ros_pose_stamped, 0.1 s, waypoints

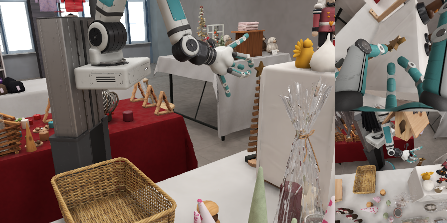R 571 2 394, 77 55 -33, 58 -82 0, 28, tips 0 -24 145, 110 -35 132, 13 17 146, -12 17 146, -109 -36 132. Camera 521 -1083 558, -21 94 -29, 98 20 -4
pose: {position: {x: 0.5713, y: 0.0024, z: 0.3939}, orientation: {x: -0.778, y: -0.247, z: -0.550, w: 0.177}}
gripper: {position: 0.0284}
thumb: {thumb_x: 0.0000, thumb_y: -0.0239, thumb_z: 0.1454}
index: {index_x: 0.1098, index_y: -0.0353, index_z: 0.1321}
middle: {middle_x: 0.0126, middle_y: 0.0172, middle_z: 0.1461}
ring: {ring_x: -0.0124, ring_y: 0.0175, ring_z: 0.1455}
little: {little_x: -0.1094, little_y: -0.0358, little_z: 0.1323}

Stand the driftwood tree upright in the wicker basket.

pose: {position: {x: 0.5766, y: 0.0011, z: 0.4014}, orientation: {x: -0.770, y: -0.242, z: -0.562, w: 0.180}}
gripper: {position: 0.0309}
thumb: {thumb_x: 0.0000, thumb_y: -0.0239, thumb_z: 0.1464}
index: {index_x: 0.1128, index_y: -0.0363, index_z: 0.1291}
middle: {middle_x: 0.0136, middle_y: 0.0192, middle_z: 0.1461}
ring: {ring_x: -0.0134, ring_y: 0.0195, ring_z: 0.1465}
little: {little_x: -0.1124, little_y: -0.0368, little_z: 0.1293}
